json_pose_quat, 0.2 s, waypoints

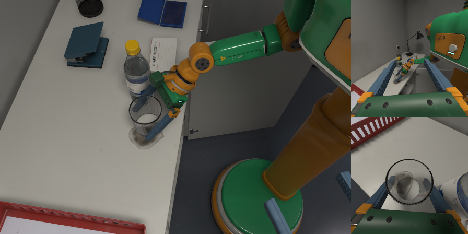R 344 -297 410, 69 -11 -72, -17 -99 -2, 80. L 313 67 763, -30 -95 -7, -95 30 6, 80. Camera 480 46 1113, -27 -38 -89, -81 59 -1
{"right": {"position": [0.344, -0.297, 0.410], "rotation": [0.025, 0.923, -0.083, 0.375], "gripper": 0.080}, "left": {"position": [0.313, 0.067, 0.763], "rotation": [0.562, 0.448, -0.578, 0.386], "gripper": 0.080}}

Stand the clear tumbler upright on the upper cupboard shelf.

{"right": {"position": [0.346, -0.297, 0.408]}}
